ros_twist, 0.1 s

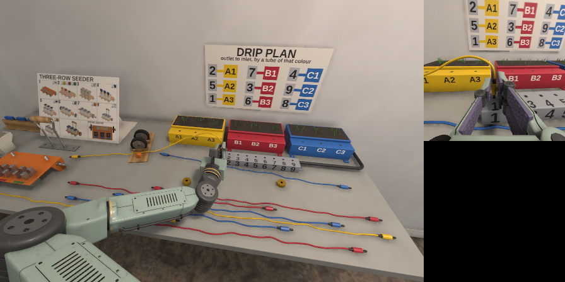R 799 68 75, 99 -8 -7, -8 -100 1, 11. Base. Head 9 38. Camera 241 14 550, 78 12 -62, 16 -99 0

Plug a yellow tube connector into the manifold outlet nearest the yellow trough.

twist: {linear: {x: -0.001, y: 0.006, z: -0.024}, angular: {x: 0.08, y: 0.09, z: 0.00}}
gripper: {position: 0.000}
cmd_vel: {linear: {x: 0.000, y: 0.000}, angular: {z: 0.00}}
head: {pan: 0.00, tilt: 0.00}
